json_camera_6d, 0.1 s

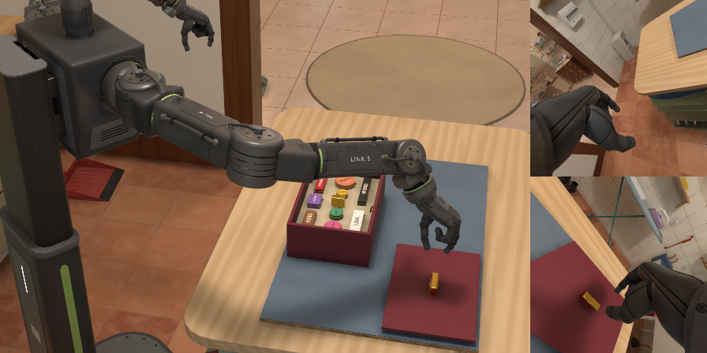R 336 138 1718, -10 92 38, 98 17 -14, 14, tips 13 20 104, 13 58 105, 5 36 63, -8 34 56, -17 33 50. L -173 -342 2282, 2 84 54, -91 24 -34, 32, tips 13 -8 104, 12 -70 106, 5 -37 62, -9 -34 55, -18 -33 50. Base. Camera 1180, -2 -84 -54
{"right": {"position": [0.336, 0.138, 1.718], "rotation": [0.197, -0.352, 0.915, 0.975, 0.168, -0.145], "gripper": 0.014, "thumb": [0.013, 0.020, 0.104], "index": [0.013, 0.058, 0.105], "middle": [0.005, 0.036, 0.063], "ring": [-0.008, 0.034, 0.056], "little": [-0.017, 0.033, 0.050]}, "left": {"position": [-0.173, -0.342, 2.282], "rotation": [0.414, 0.489, -0.768, -0.910, 0.239, -0.338], "gripper": 0.032, "thumb": [0.013, -0.008, 0.104], "index": [0.012, -0.070, 0.106], "middle": [0.005, -0.037, 0.062], "ring": [-0.009, -0.034, 0.055], "little": [-0.018, -0.033, 0.050]}, "base": [0.000, 0.000, 0.000]}

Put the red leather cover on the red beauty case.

{"right": {"position": [0.339, 0.169, 1.736], "rotation": [0.218, -0.346, 0.912, 0.971, 0.170, -0.167], "gripper": 0.015, "thumb": [0.012, 0.020, 0.104], "index": [0.013, 0.058, 0.105], "middle": [0.005, 0.036, 0.062], "ring": [-0.008, 0.034, 0.056], "little": [-0.018, 0.033, 0.050]}, "left": {"position": [-0.173, -0.342, 2.282], "rotation": [0.414, 0.489, -0.768, -0.910, 0.238, -0.339], "gripper": 0.032, "thumb": [0.012, -0.008, 0.104], "index": [0.012, -0.070, 0.106], "middle": [0.005, -0.037, 0.062], "ring": [-0.009, -0.034, 0.054], "little": [-0.017, -0.033, 0.050]}, "base": [0.000, 0.000, 0.000]}
